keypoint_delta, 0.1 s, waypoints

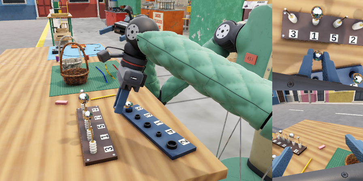R -107 144 1012, -63 15 -76, -78 -16 61, 110. L -54 280 578, -33 94 -6, -18 0 98, 19. Camera 373, -1 37 93, 100 1 0

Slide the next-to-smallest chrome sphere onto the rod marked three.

R500500500500501500500501500 L461481440502500482495500519
